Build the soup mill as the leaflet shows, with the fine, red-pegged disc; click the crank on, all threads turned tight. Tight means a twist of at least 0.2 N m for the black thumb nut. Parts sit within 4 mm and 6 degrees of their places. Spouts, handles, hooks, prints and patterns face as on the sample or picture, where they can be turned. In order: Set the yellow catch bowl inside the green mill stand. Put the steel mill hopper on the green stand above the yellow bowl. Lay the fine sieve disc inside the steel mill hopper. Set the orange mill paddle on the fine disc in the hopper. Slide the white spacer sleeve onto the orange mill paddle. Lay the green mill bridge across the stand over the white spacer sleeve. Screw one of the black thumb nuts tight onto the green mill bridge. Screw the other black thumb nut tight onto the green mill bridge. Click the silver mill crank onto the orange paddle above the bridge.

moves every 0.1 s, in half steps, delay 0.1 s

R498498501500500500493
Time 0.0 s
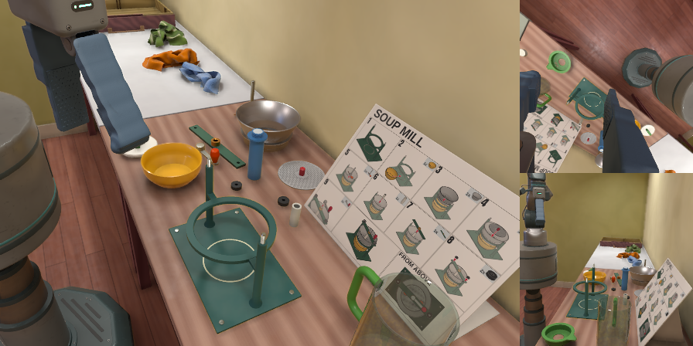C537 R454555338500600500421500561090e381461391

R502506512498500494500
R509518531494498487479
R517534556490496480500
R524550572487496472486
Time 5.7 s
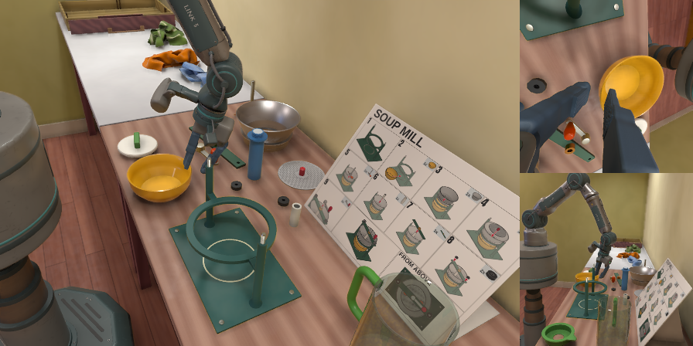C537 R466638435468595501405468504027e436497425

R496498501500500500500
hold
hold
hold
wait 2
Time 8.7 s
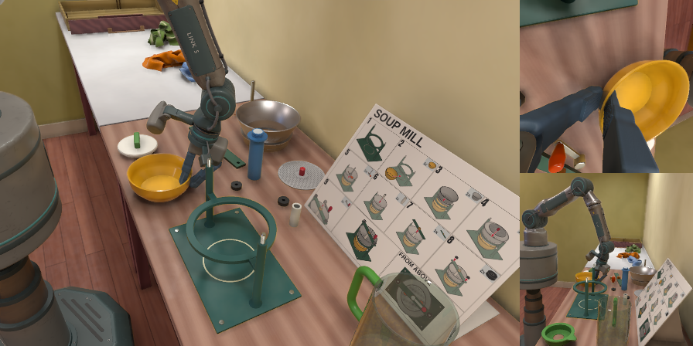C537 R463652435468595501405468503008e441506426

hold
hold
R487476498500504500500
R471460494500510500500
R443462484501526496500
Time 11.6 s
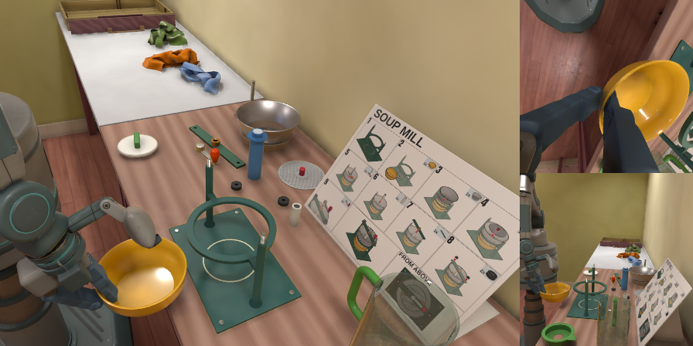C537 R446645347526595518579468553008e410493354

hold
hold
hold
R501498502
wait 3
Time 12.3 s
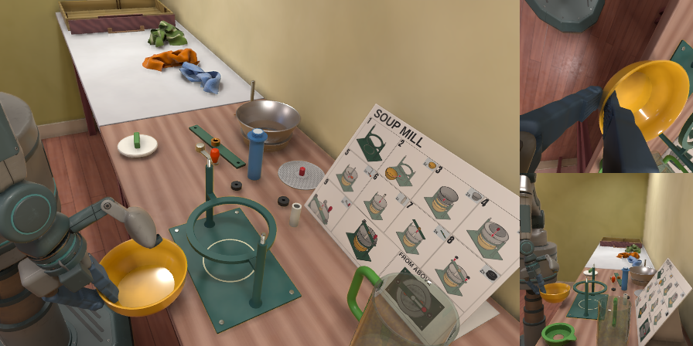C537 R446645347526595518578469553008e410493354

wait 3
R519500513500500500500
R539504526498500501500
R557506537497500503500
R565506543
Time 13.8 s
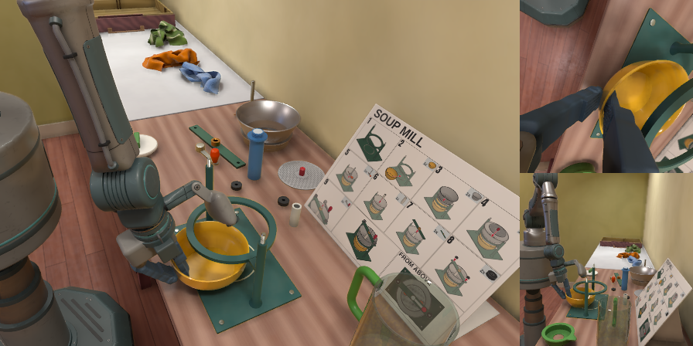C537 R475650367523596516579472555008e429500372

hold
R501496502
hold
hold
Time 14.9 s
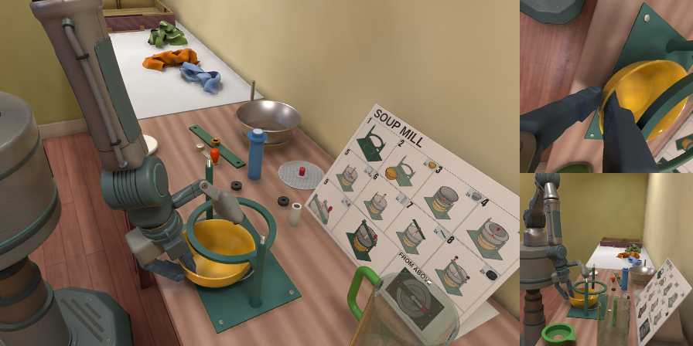C537 R476650367523596516579472555008e430500372

R498498499500500500516
R498498501
R498498501
hold
hold
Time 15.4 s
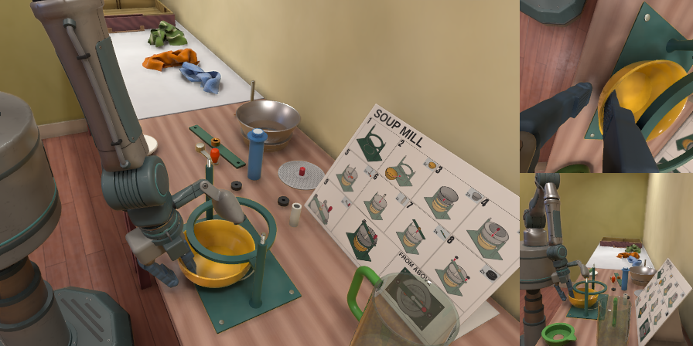C537 R477650367523596516579472555024e430500372

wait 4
R496484499
R493468498502502499500
R491450497510514497500
R485448492519526492500
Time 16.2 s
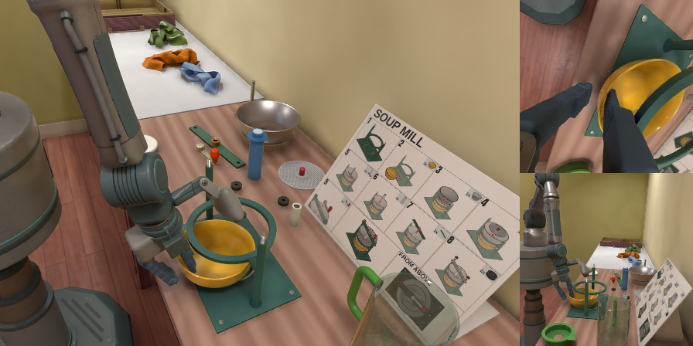C537 R476647367524596517580471553024e427496372

R475460480528538489500
R466482471534544488500
R466506471536546487500
R476524476531542486500
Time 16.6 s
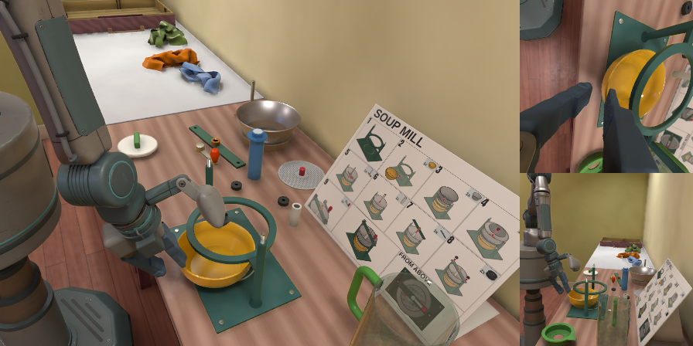C537 R471640363537589527588457522024e419495362

R495532491522530489500
R511532507513518494500
R522522518506508498500
R525510520
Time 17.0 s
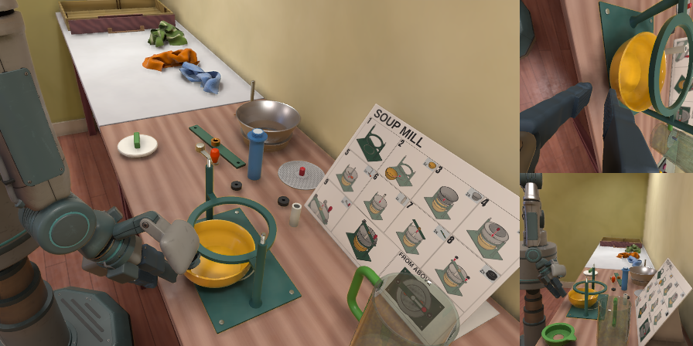C537 R471647362548582532587450498024e422503356

R527500519
R525498520
R524498518
R521498515
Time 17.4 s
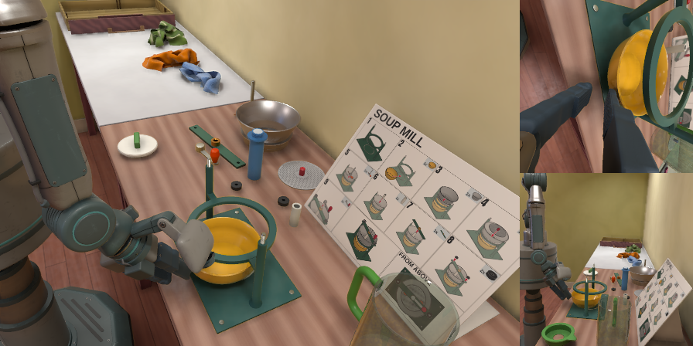C537 R477648365548582532587450498024e425504360

hold
R503496503
hold
hold
hold
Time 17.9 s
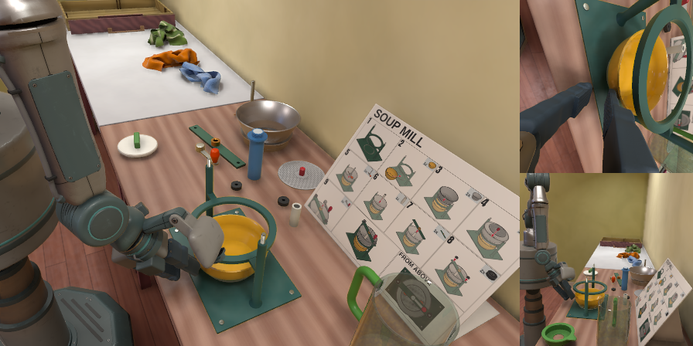C537 R479647367548582532587450498024e426504361

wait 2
R481482491
R464466486
R444454502501496502500
R438458536501488504500
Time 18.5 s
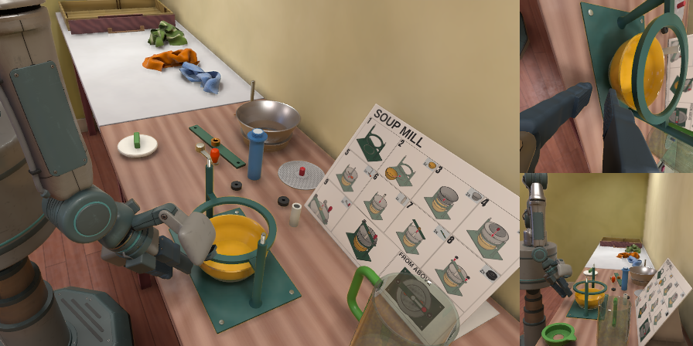C537 R473642366547582532587451499024e421498360

R445466573500478508500
R459476598501472510500
R469482612500468513500
R475484616496468514500
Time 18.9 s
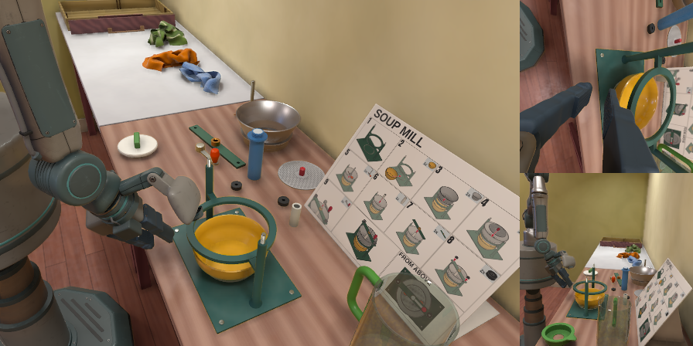C537 R464637383536585539589456514024e420490370

R483486616493468512500
R491486616491470511500
R504488611488470510500
R516488608483472507500
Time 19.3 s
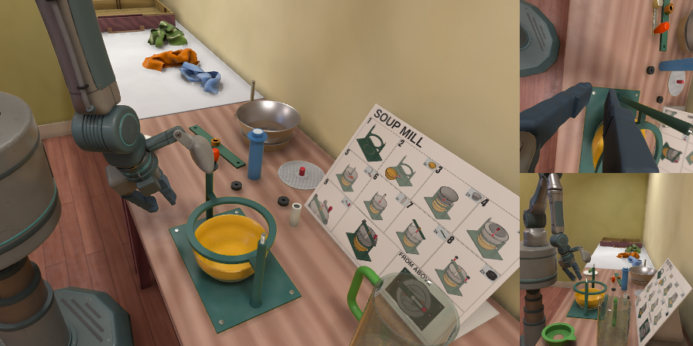C537 R462634407519590539587466536024e424485389

R526488607482474501500
R528488606482478497500
R530486606484480494500
R533484603485480492500
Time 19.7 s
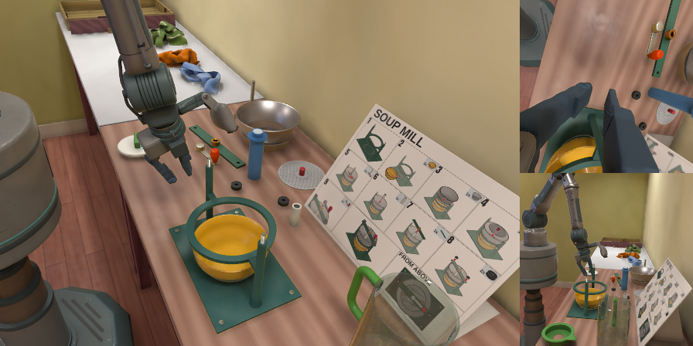C537 R468633429514595529579472555024e425483410

R538484604488482489500
R543484602492484486500
R549484600495486485500
R555484598498488486500
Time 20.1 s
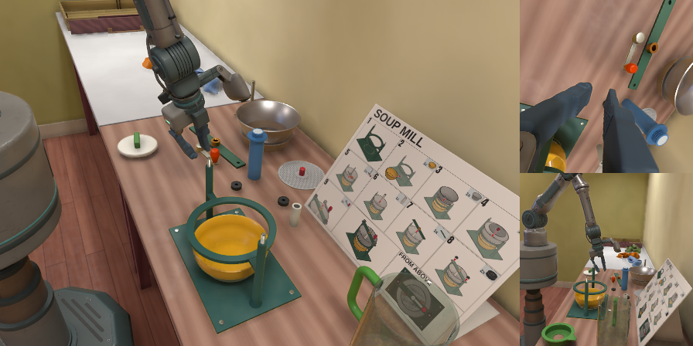C537 R477630450519595523569470566024e424484425

R561484597502488487500
R562484594505488488500
R563484592507490489500
R565486591508490493500
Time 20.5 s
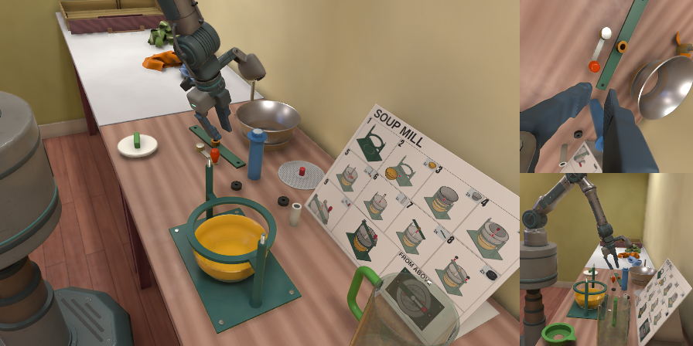C537 R489628470524593527561464571024e425488435

R558492583509490495500
R549502567507492496500
R532510545
R518514524
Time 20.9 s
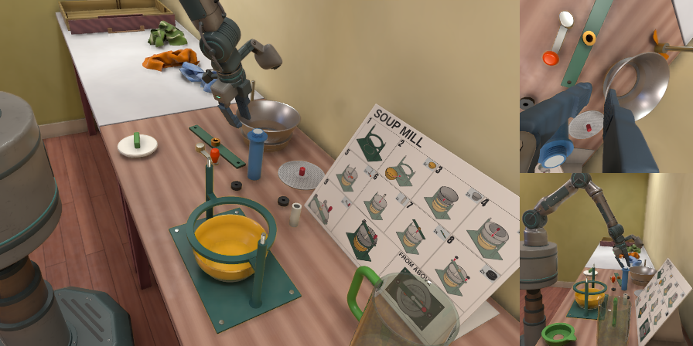C537 R500628485524592532556460572024e429495441

R505510509
hold
hold
hold
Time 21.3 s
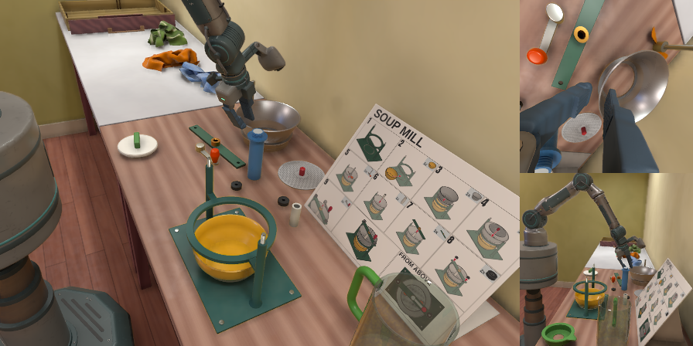C537 R501630486525591532556460572024e430496442

hold
hold
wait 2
R503518503
R507538510
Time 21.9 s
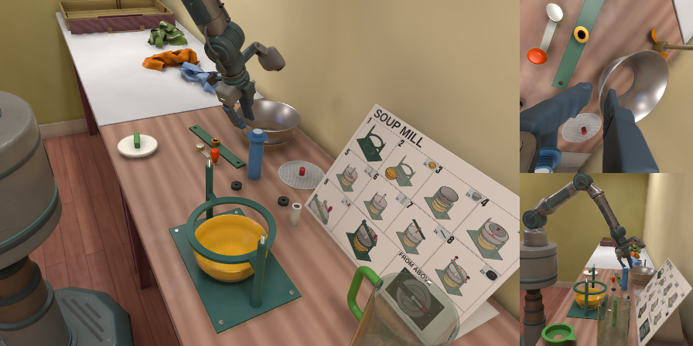C537 R501631486525591532556459572024e431498442

R511554515
R511554515
R505544509
R501530502
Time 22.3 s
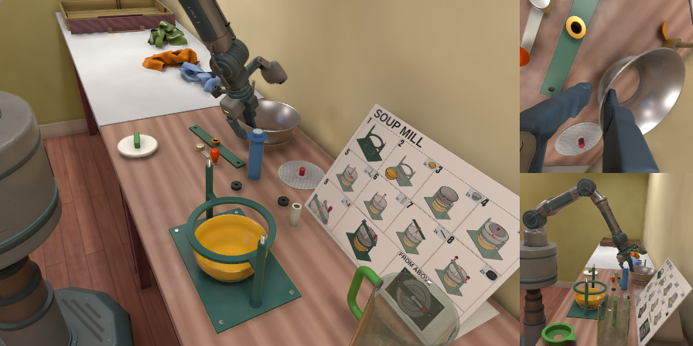C537 R504643489525592532556460572024e436507445

R498512499
hold
hold
R496498499500500500476
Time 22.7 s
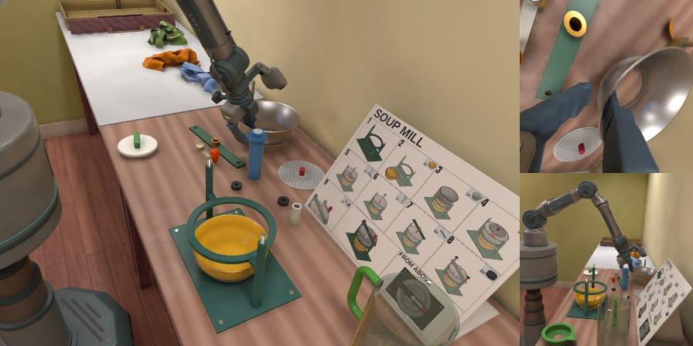C537 R504644489525591532556459572024e437508445

hold
hold
hold
hold
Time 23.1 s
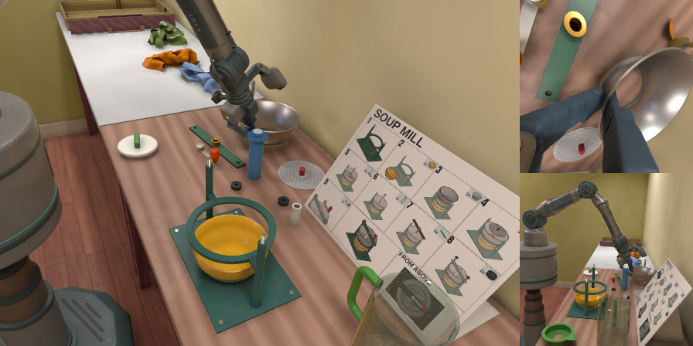C537 R504644489525591532556459572004e437508445

R496498499500500500500
hold
hold
hold
hold
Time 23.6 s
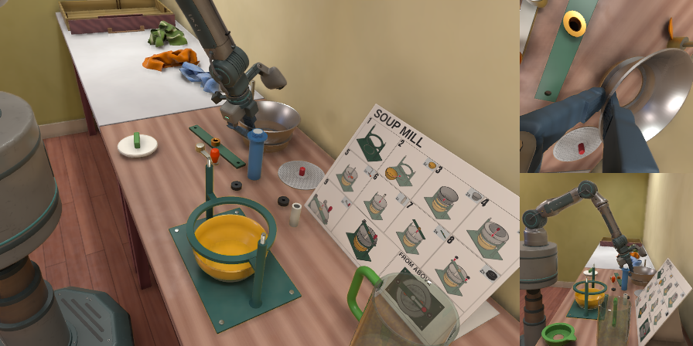C537 R504644489525591532556459572004e437508446

hold
R495498497
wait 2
R498472494
R504446486502500499500
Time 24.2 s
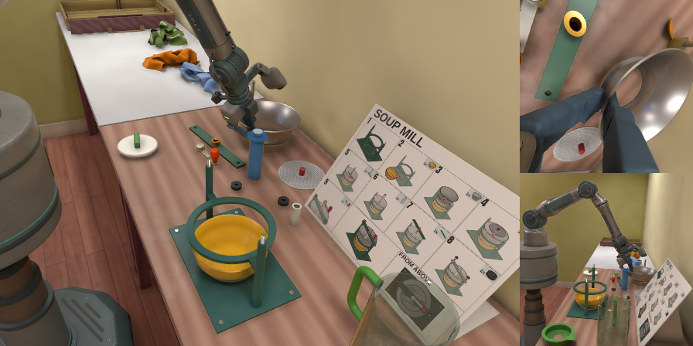C537 R504644489525591532556459572004e437507445

R520418469507502496500
R533408450509502495500
R542402439510504493500
R545406436510504493500
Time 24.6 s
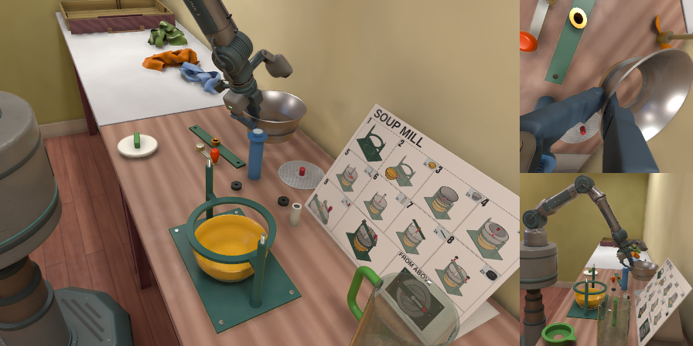C537 R507631483526590534556457571004e434500439

R543410435510506491500
R542412431510506491500
R535418423508506491500
R530426414508508493500
